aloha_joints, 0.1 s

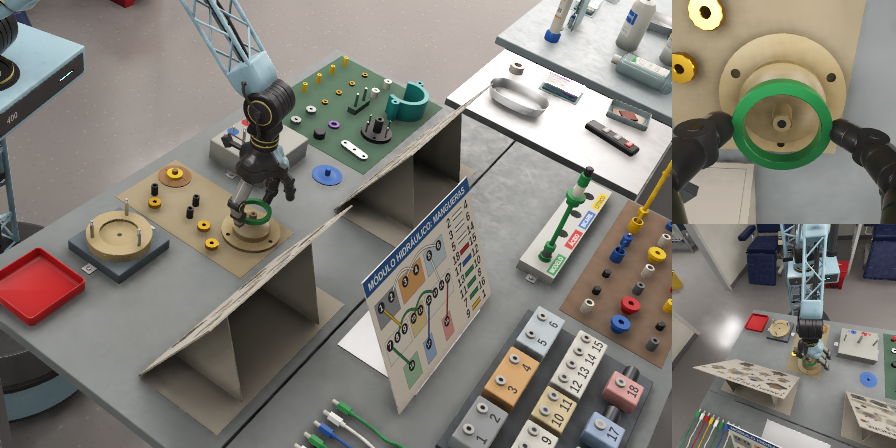R joints -10 37 -11 101 9 43 -81, 733 19 77, 0 -1 -100, 25 97 0, 74, tips 0 -51 176, 30 94 176, 0 46 177, -30 95 177. Torso joints 499. Base. Camera 1143 -1217 1239, -13 73 -67, 93 33 18
[-0.169, 0.639, -0.186, 1.767, 0.155, 0.747, -1.408, 0.48, 0.000, -0.051, 0.176, 0.030, 0.094, 0.176, 0.000, 0.046, 0.177, -0.030, 0.095, 0.177, 0.499, 0.000, 0.000, 0.000]

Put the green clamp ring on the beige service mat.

[-0.162, 0.667, -0.176, 1.773, 0.159, 0.714, -1.411, 0.39, 0.000, -0.030, 0.173, 0.030, 0.094, 0.176, 0.000, 0.015, 0.170, -0.030, 0.095, 0.177, 0.499, 0.000, 0.000, 0.000]
